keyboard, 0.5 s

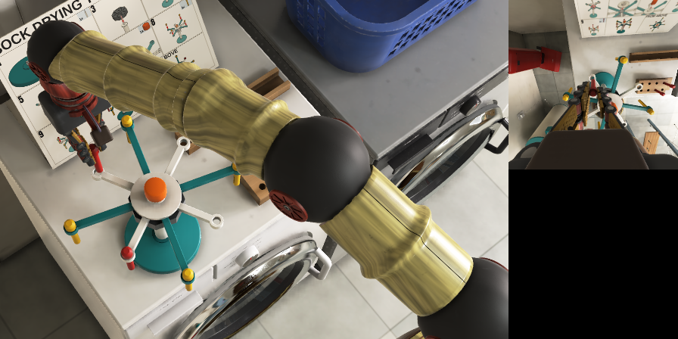R -203 1170 563, 2 100 -1, 80 -1 59, 16. Base. Camera 1496, 5 91 41, 100 -5 0

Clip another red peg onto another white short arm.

> a5 f4 s1 x5
